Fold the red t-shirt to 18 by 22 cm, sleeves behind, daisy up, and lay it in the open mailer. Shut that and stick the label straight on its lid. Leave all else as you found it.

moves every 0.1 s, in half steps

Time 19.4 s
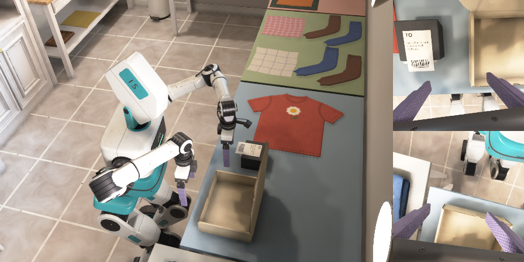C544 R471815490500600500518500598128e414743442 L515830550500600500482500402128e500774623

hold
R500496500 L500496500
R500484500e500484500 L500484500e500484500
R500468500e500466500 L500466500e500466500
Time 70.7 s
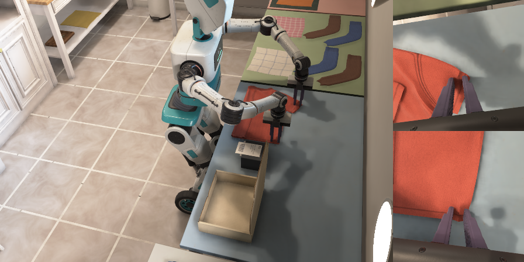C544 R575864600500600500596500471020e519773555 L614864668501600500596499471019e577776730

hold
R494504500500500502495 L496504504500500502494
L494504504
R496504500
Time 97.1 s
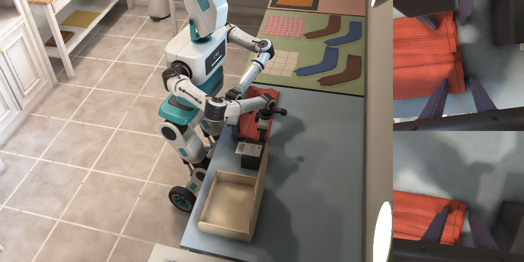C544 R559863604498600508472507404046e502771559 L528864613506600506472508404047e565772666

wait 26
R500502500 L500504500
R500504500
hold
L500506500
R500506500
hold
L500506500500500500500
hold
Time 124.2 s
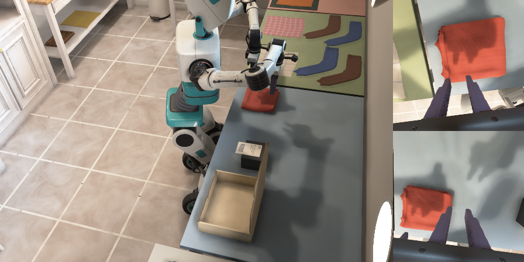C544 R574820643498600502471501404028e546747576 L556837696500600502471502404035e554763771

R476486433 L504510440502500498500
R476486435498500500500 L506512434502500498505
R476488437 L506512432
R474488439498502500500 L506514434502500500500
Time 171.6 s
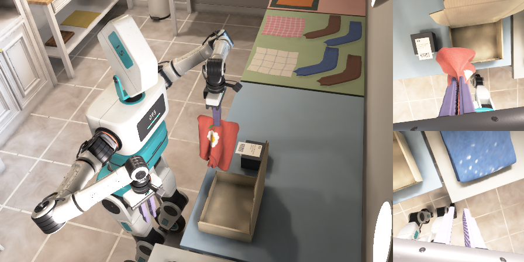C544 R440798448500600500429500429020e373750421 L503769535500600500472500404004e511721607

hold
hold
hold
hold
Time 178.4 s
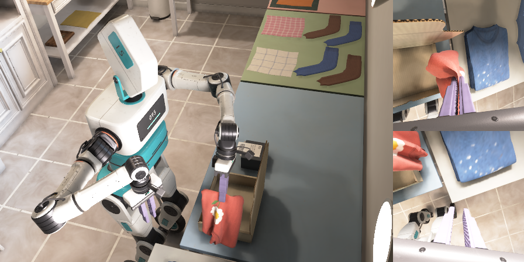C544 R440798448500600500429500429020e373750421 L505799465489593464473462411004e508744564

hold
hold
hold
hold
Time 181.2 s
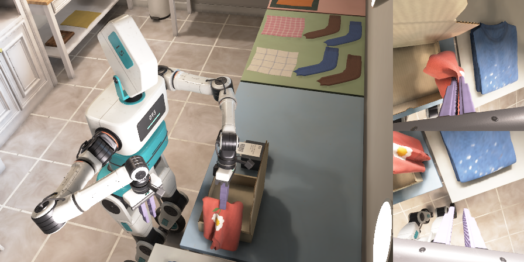C544 R440798448500600500429500429020e373750421 L505812466489593464473462411004e510750566

L502518506e504502504
L502516506
L502512508
L503510512
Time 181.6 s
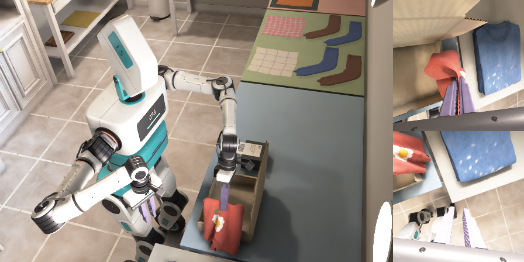C544 R440798448500600500429500429020e373750421 L506816468489593464473462411004e511751567

L505510516
L507508522
L510506529
L510506533
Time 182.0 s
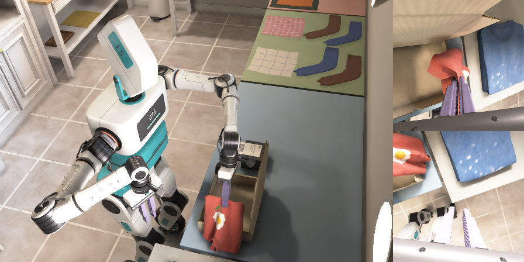C544 R440798448500600500429500429020e373750421 L507818473489593464473462411004e514752572

L510508537
L512508539
L512508537
L510510537
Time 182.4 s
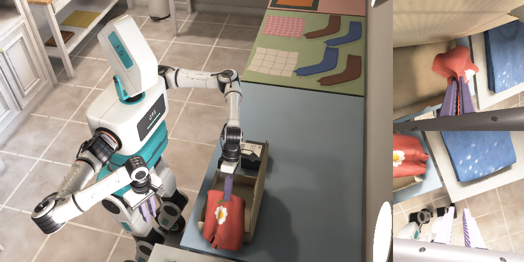C544 R440798448500600500429500429020e373750421 L510819481489593464473462411004e517752580

L510512537
L512512537
L512514537
L512516537
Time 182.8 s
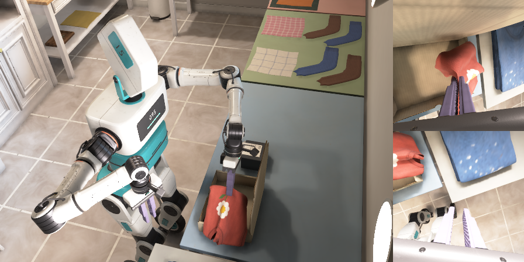C544 R440798448500600500429500429020e373750421 L512822489489593464473462411004e519754588

L510518537
L510518535
L512518535
L512520533e504504528
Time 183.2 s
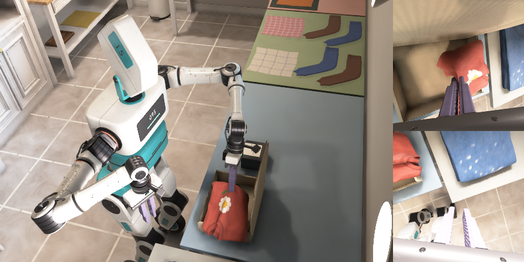C544 R440798448500600500429500429020e373750421 L515827498489593464473462411004e521756596

L510524531e502500528
L508524530e504508526
L510524529
L510528527
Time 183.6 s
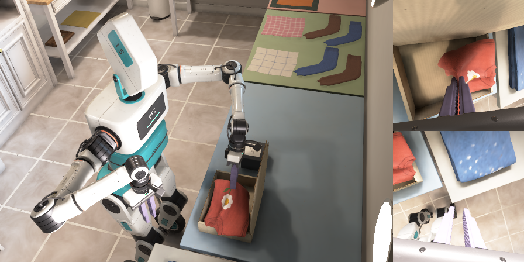C544 R440798448500600500429500429020e373749421 L517832505489593464473462411004e521757602

L508532528
L508528526
L507528524
L507528522
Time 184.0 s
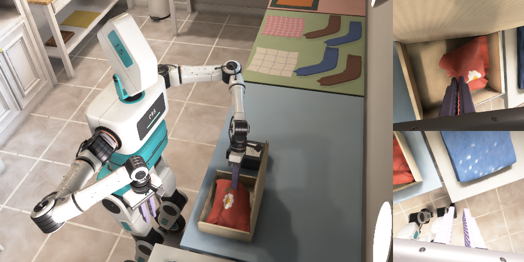C544 R440798448500600500429500429020e373749421 L518839510489593464473462411004e521760607

L505526522
L505524520
L507522518
L505522518
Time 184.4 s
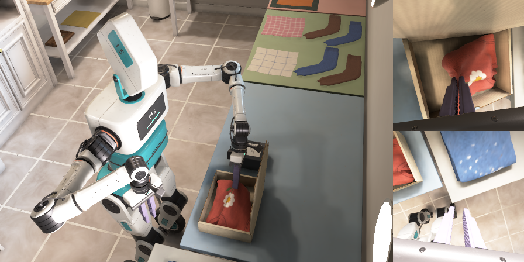C544 R440798448500600500429500429020e373749421 L520844514489593464473462411004e521763611

L505522516
L505522514
L505520514
L505518514
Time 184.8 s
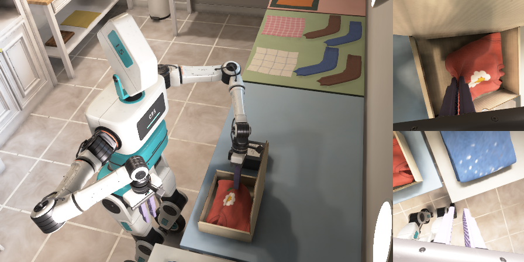C544 R440798448500600500429500429020e373749421 L521849517489593464473462411004e521765613

L503516512
L503516510
L502516508
L502514508
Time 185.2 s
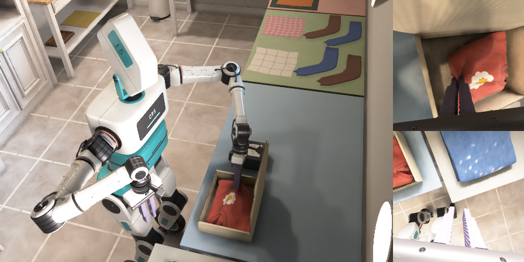C544 R440798448500600500429500429020e373749421 L521852519489593464473462411004e520767615

L502512508
L502512508
L502512508
L502512508
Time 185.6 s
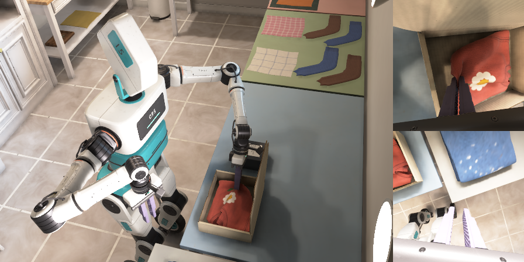C544 R440798448500600500429500429020e373749421 L522855521489593464473462411004e520768616

L502512508
L502510506
L502510504
L502508504
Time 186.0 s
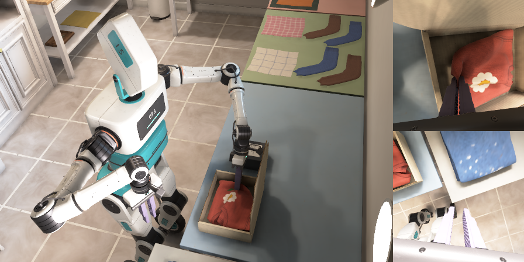C544 R440798448500600500429500429020e373749421 L522857522489593464473462411004e520769617

hold
L500502502
hold
L500500500
hold
L500500500500500500509
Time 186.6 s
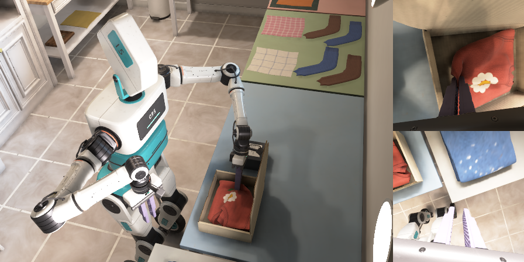C544 R440798448500600500429500429020e373749421 L522858523489593464473462411004e519770617

L500498498
L500498498502500500510
L500498496502500500506
L498498496502500500513
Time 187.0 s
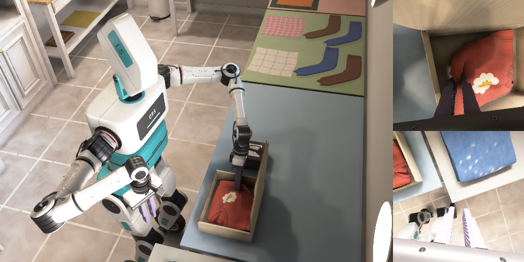C544 R440798448500600500429500429020e373749421 L522857522489593465473463411014e520769616

L498496496504500498500
L500496498504500498507
L500498498
L498498498
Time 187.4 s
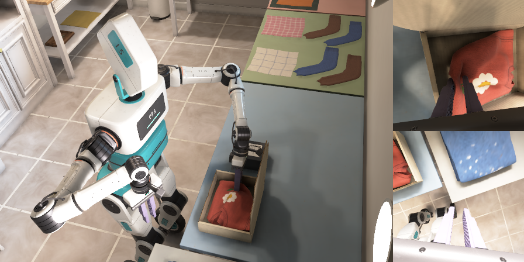C544 R440798448500600500429500429020e373749421 L522857522490594467473466410020e520769614

L498494500502500500500
L500492504
L502490506502500500500
L502488506502500500500
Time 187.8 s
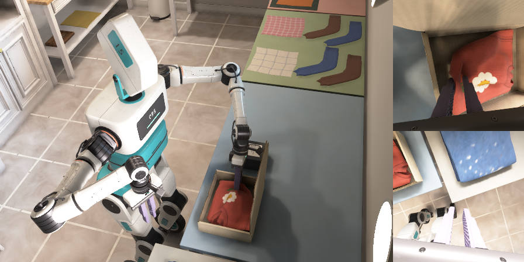C544 R440798448500600500429500429020e373749421 L522855522490594468473467410020e520768615

L502484506504500498500
L502482506504500498500
L500480506504500500500
L500478506506500500500
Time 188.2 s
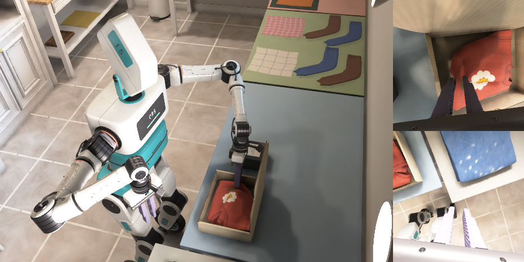C544 R440798448500600500429500429020e373749421 L522850524491595471473470409020e520765615

L502474504506500498500
L502472502506500498503
L502470498508500496500
L502472494510500495506
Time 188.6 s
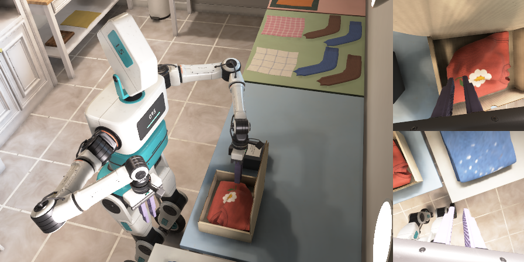C544 R440798448500600500429500429020e373749421 L523844524494597476472476407025e521761613

L501472486510500493500
L500472474509500491500
L500472464509500491500
L497474458510498493505
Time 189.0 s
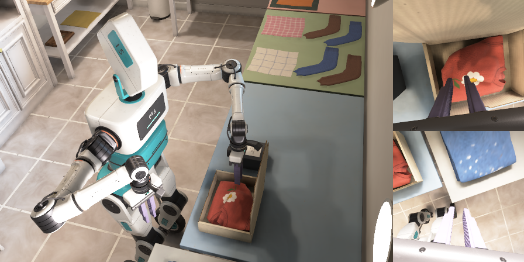C544 R440798448500600500429500429020e373749421 L523838518500599484471484406031e521756604

L497478456510498493500
L497480456508500494500
L499482456506500494500
L500486460506500494500
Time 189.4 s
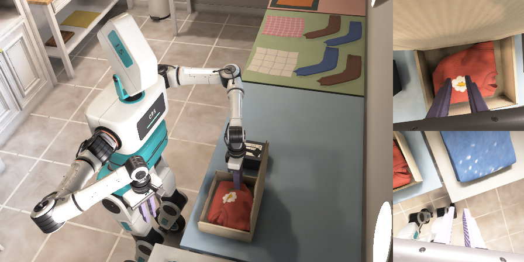C544 R440798448500600500429500429020e373749421 L523834508504599489471491405031e520753590

L498490466504500496500
L498490472504500496503
L499492476
L499494478502500498500
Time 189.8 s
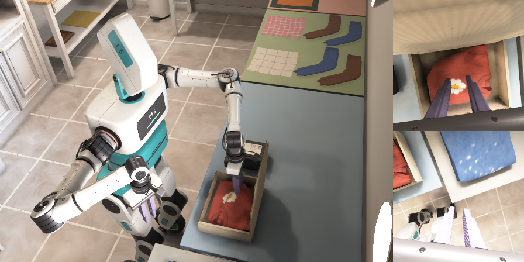C544 R440798448500600500429500429020e373749421 L522832502506599492471494405034e518752582

L499496488
L500498496
hold
hold
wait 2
